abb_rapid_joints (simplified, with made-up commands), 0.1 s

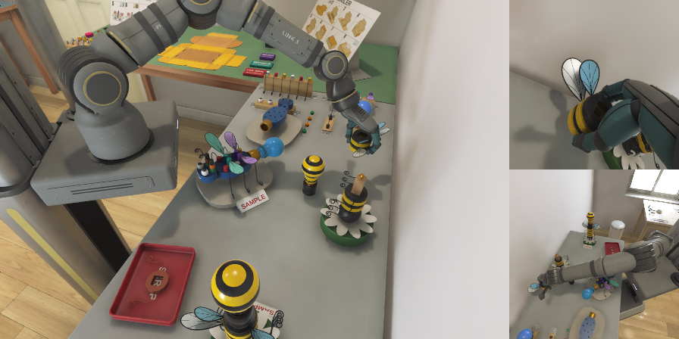R joints -30 63 -44 74 13 31 59, 642 -40 121, 7 5 -100, 60 -80 0, 45, tips 13 11 105, 20 68 105, 6 68 105. Torso joints 576. Base. Camera 286 -567 594, 11 71 -70, 99 -16 -2
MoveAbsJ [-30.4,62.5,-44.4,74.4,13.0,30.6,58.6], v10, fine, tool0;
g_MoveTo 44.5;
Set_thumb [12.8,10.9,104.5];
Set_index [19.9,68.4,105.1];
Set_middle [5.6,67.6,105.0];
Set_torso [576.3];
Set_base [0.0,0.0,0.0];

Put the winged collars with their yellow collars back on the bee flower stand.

MoveAbsJ [-26.3,51.5,-42.0,85.1,11.3,24.5,47.3], v500, fine, tool0;
g_MoveTo 30.0;
Set_thumb [14.3,23.7,102.6];
Set_index [19.3,61.5,104.9];
Set_middle [5.6,61.7,104.0];
Set_base [-0.1,0.0,0.0];
